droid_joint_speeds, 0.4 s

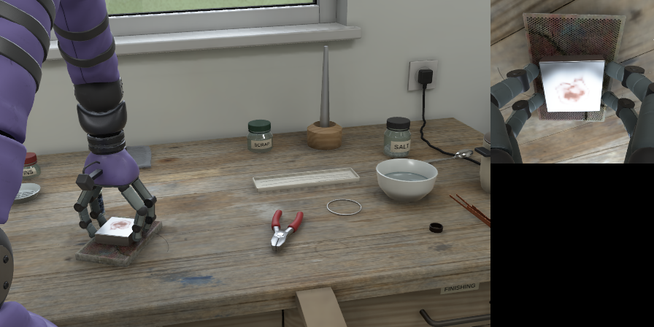R joints -36 36 12 109 -12 36 -67, 387 334 33, 0 0 -100, -54 84 0, 69, tips 18 -42 147, 18 42 146, -18 43 146, -18 -42 147. Torso joints 505. Camera 12 -421 474, 62 69 -38, 73 -68 -4

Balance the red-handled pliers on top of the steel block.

[0.01, -0.03, 0.01, 0.00, 0.01, 0.03, -0.01, 0.42, 0.000, 0.000, 0.000, 0.000, 0.000, 0.000, 0.000, 0.000, 0.000, 0.000, 0.000, 0.000, 0.000]
